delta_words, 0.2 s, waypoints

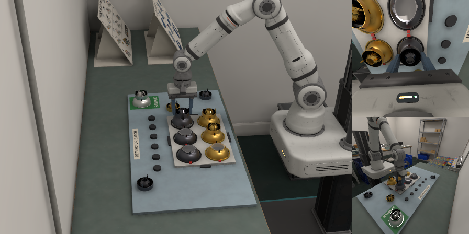R 26 1084 1713, 0 100 0, -99 0 -10, 55. Base. Camera 1166, 0 54 84, 100 0 0

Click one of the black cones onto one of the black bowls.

R down 5 away 1 close 13 B500500500
